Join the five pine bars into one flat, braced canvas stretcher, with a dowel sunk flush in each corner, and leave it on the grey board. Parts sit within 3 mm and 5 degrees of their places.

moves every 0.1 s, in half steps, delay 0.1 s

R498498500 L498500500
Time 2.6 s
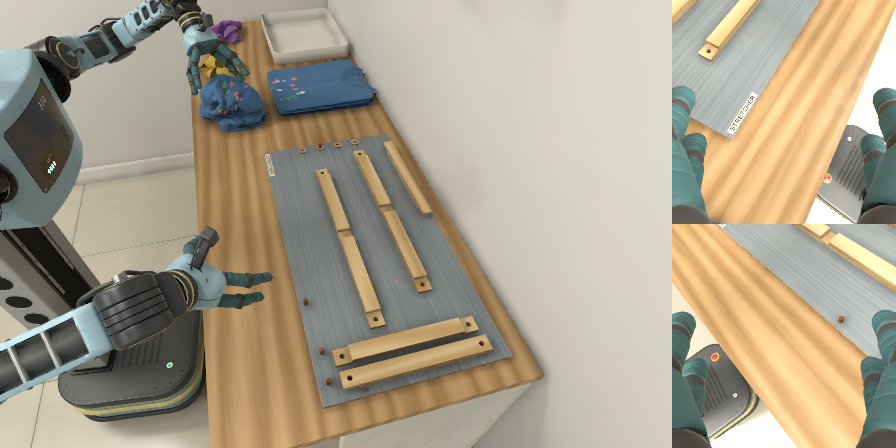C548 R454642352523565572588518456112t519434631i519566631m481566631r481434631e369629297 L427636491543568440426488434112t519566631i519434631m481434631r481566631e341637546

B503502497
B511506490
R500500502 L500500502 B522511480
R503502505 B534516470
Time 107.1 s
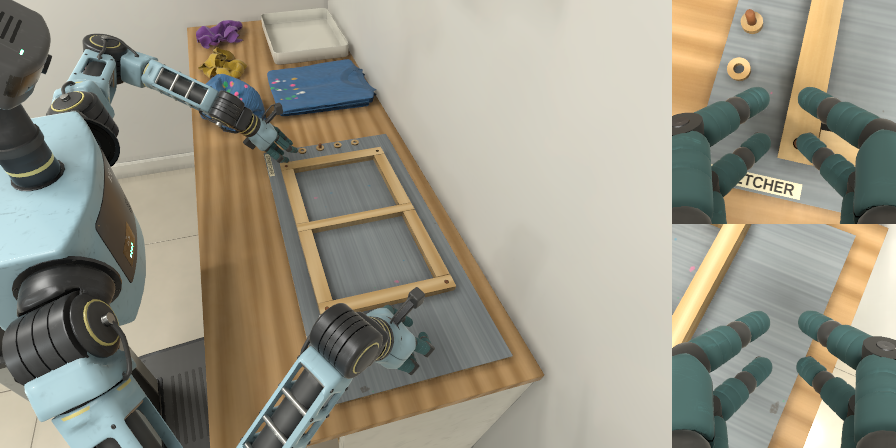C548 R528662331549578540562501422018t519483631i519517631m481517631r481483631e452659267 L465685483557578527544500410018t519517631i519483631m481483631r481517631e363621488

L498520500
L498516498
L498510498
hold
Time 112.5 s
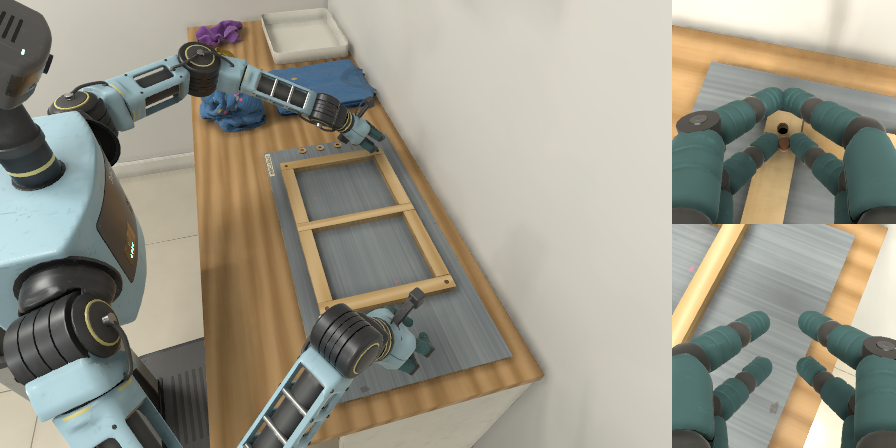C548 R528662331549578540562501422018t519483631i519517631m481517631r481483631e452659267 L529684495566567533544500410000t519506630i519493631m481489632r481511632e420620475

L525502516
L526506514
L515508507
L503510503t500498499
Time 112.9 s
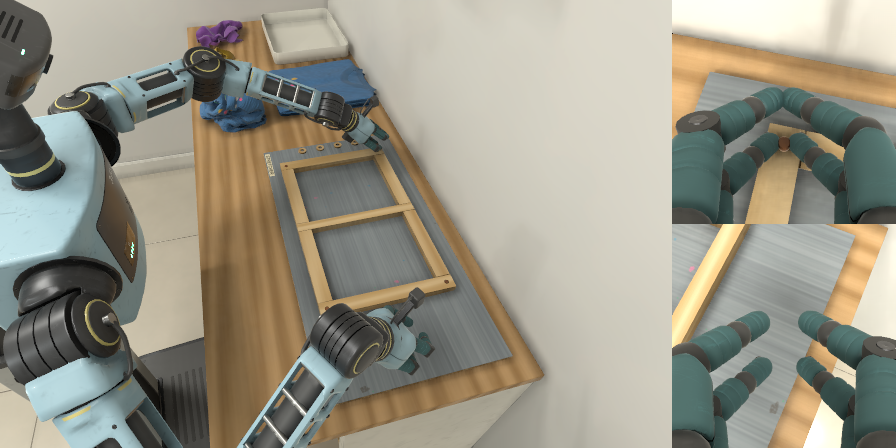C548 R528662331549578540562501422018t519483631i519517631m481517631r481483631e452659267 L532685496566567533544500410000t519506630i519493631m481489632r481511632e423621472

L498508502
L498508502
L498508500
L498506500t500501500i500500499m500504498r500495498
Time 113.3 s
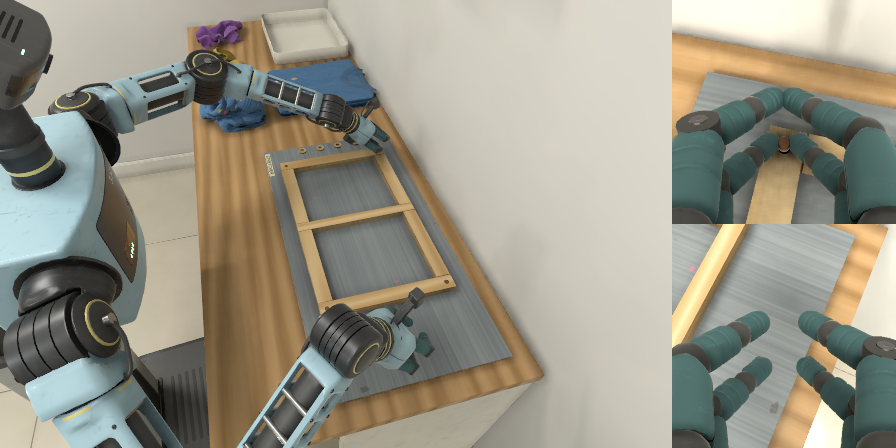C548 R528662331549578540562501422018t519483631i519517631m481517631r481483631e452659267 L533687497566567533544500410000t519506630i519493630m481489632r481511632e424623471

Lt500508501i500493500m500498499r500501499
Lt500512501i500489501m500494500r500505500
Li500490501m500494500r500506500
Lm500495500r500506500
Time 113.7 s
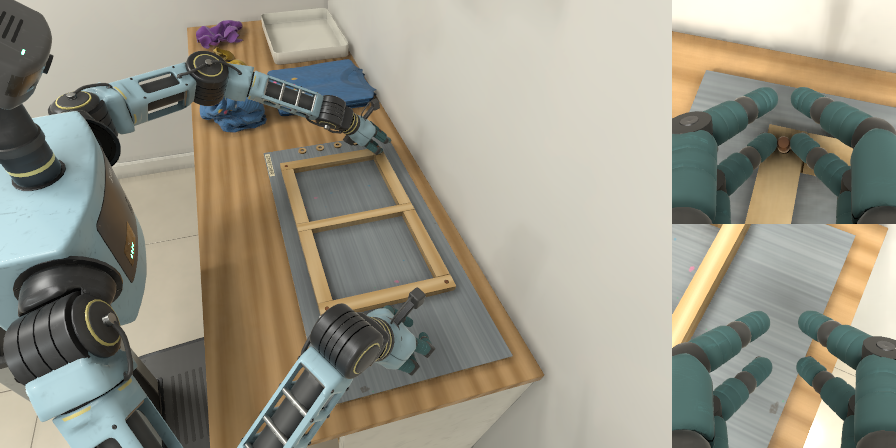C548 R528662331549578540562501422018t519483631i519517631m481517631r481483631e452659267 L533687497566567533544500410015t519516631i519485631m481485631r481514631e425623471

Lr500503500
Li500499500m500499500
hold
Lt500499500i500501500
L496496499
L496484499
L496472501
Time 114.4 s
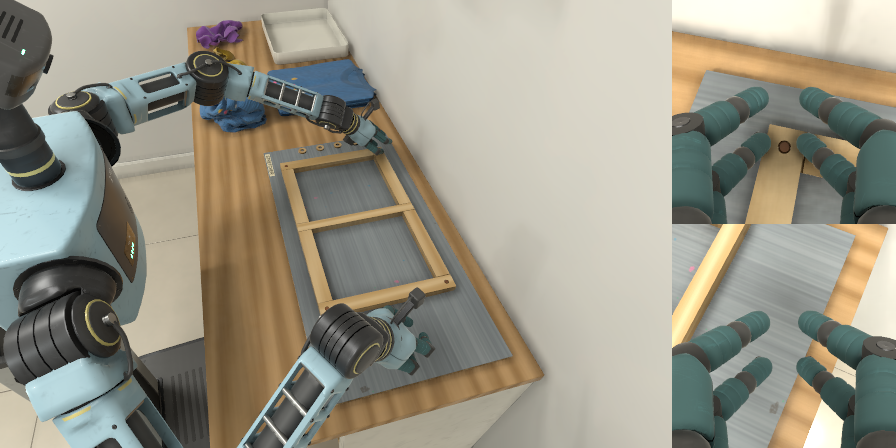C548 R528662331549578540562501422018t519483631i519517631m481517631r481483631e452659267 L533687497566567533544501410019t519517631i519482631m481483631r481517631e425623471

R498498500 L491472512
L487482524
L487498524
L488512516
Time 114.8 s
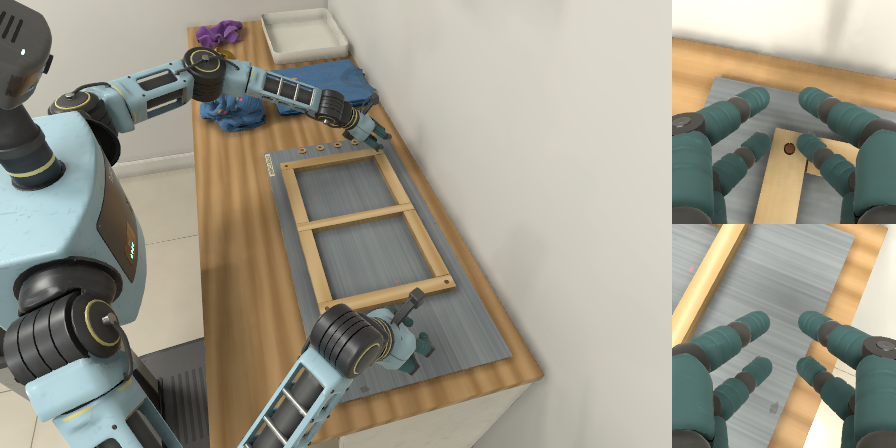C548 R528662331549578540562501422018t519483631i519517631m481517631r481483631e452659267 L532684498566567533544501410018t519517631i519483631m481483631r481517631e423621472

L492518506
L496520501
L498518500
L498516500
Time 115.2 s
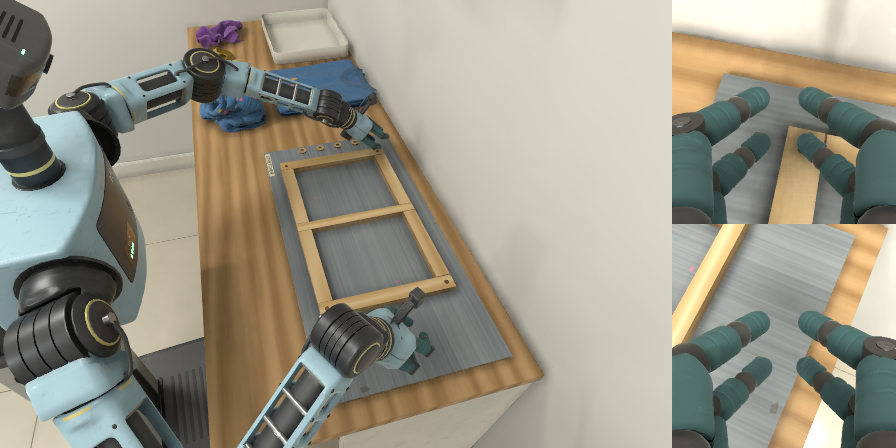C548 R528662331549578540562501422018t519483631i519517631m481517631r481483631e452659267 L531687501566567533544500410018t519517631i519483631m481483631r481517631e423623473

L498510500
hold
L498504500
hold
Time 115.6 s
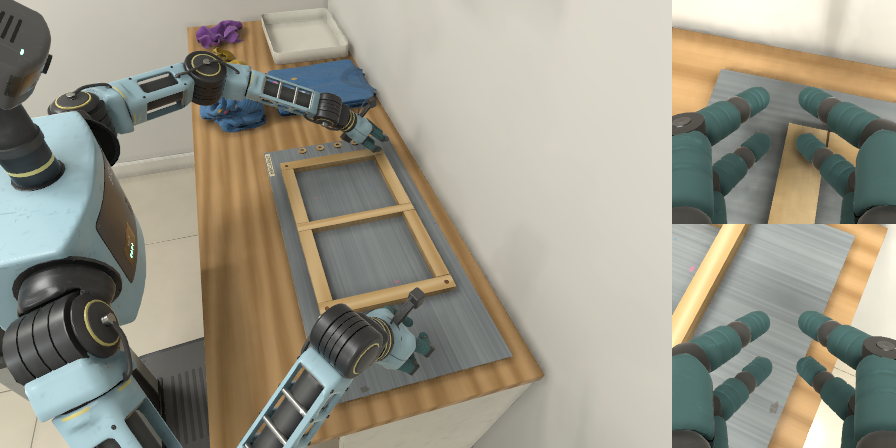C548 R528661331549578540562501422018t519483631i519517631m481517631r481483631e452659267 L531688500567567533544500410018t519517631i519483631m481483631r481517631e423624472

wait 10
Lr500502501
hold
hold
hold
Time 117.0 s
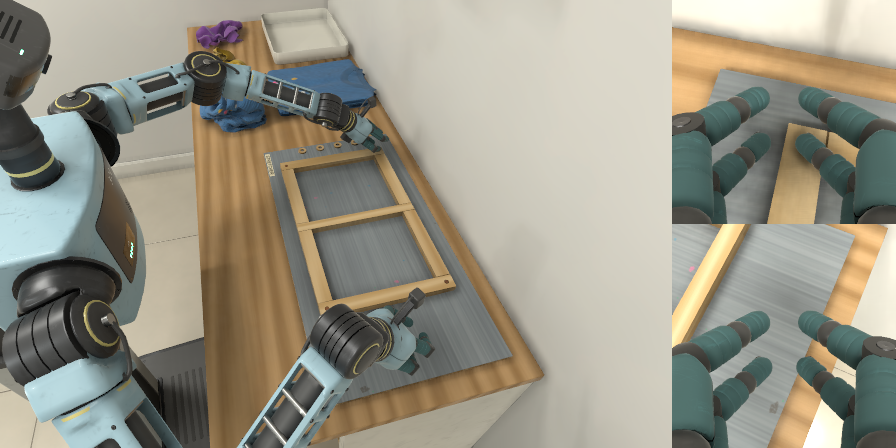C548 R528662331549578540562501422018t519483631i519517631m481517631r481483631e452659267 L531688500567567533544500410018t519517631i519483631m481483631r481517631e423624472

hold
R477498485t500492500i500507500m500507500r500492500 L498492500
R454498467t500480500i500519500m500519500r500480500e459508474 L496480499t500506500i500495500m500495500r500508501
R426500447t500475500i500525500m500525500r500475500e428516465 L494456501t500517500i500483500m500483500r500522500e492472510
R408500434e407524467 L484432498t500525500i500475500m500475500r500529499e480458518
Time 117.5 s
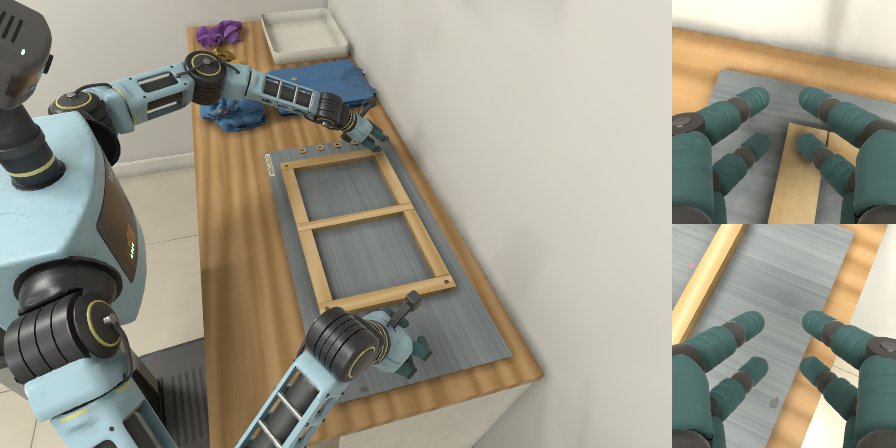C548 R525661328549578540562501422039t519471632i519527632m481527632r481473632e446660264 L531687501566567533544500410023t519520631i519481631m481481632r481520632e422622473

R410500435t500490499r500488499e407524477 L458414497r500521499
R424500446498500500500e423522487 L430406494r500511499
R450500466 L405408495m500494499
L394418497
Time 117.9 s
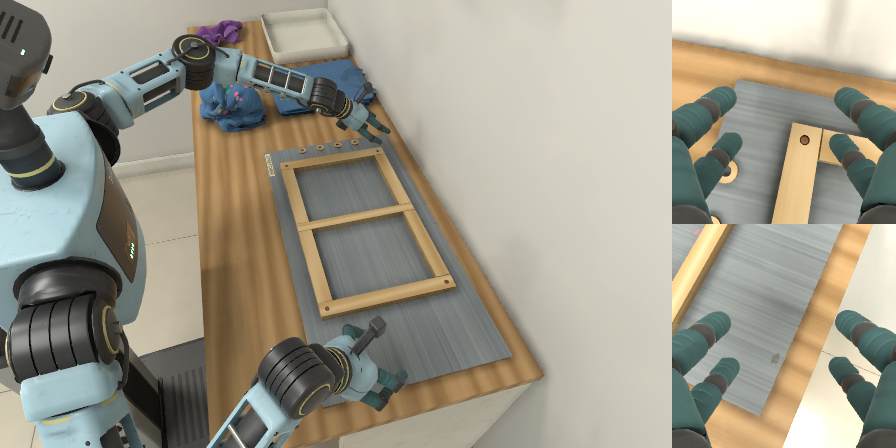C548 R513661319550577540562501422068t519457631i519542632m481542631r481458631e435664261 L526675500566567533544501410066t519542631i519460631m481459632r481543631e416615478

R489500493 L403434495498500500500
L421450495
L450470495r500499500
L474484498
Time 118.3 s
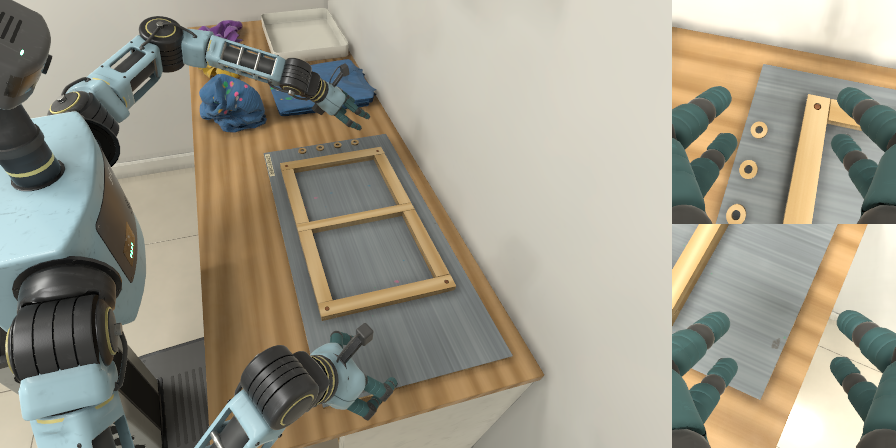C548 R509662317550577539562500422069t519457631i519543631m481542631r481457631e431665261 L510663500567567533544500410069t519543631i519458631m481457631r481544631e397610486

hold
hold
hold
hold
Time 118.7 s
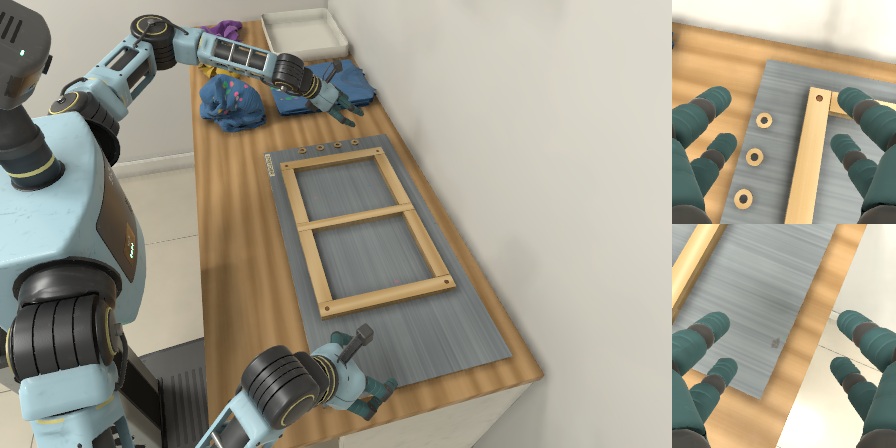C548 R510662317549578539562500422069t519457631i519543631m481542631r481457631e432665261 L508662499567567533544500410069t519543631i519458631m481457631r481543631e396610487

hold
hold
hold
hold
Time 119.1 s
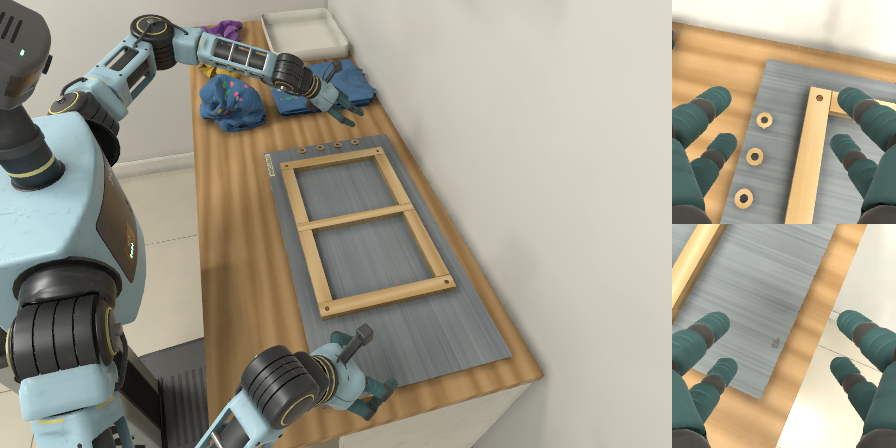C548 R509662317549578539562500422069t519457631i519543631m481542631r481457631e432665261 L508662500567567533544500410069t519543631i519458631m481457631r481543631e396610487

hold
hold
hold
hold
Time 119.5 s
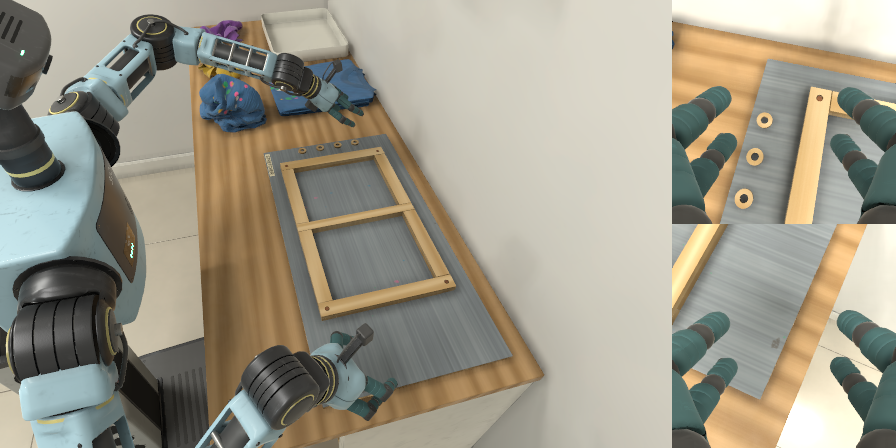C548 R509662317549578539562500422069t519457631i519543631m481542631r481457631e432665261 L508662500567567533544500410069t519543631i519458631m481457631r481543631e396610487

done
